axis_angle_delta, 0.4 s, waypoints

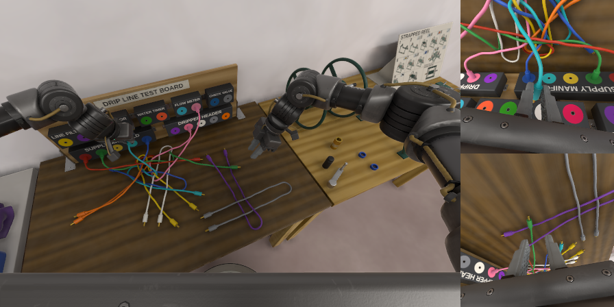R 551 -84 139, -7 41 -91, -98 -17 0, 28. L 584 371 166, 44 4 -90, -9 100 0, 14. Base. Head 0 54. Camera 123 0 723, 58 0 -81, 0 -100 0

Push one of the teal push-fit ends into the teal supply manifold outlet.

right position: 0.0 0.0 0.0
left position: 1.4 2.5 -6.2; rotation: 0.01 -0.05 1.00 15.5; gripper: 0.0
base: 0.0 0.0 0.0
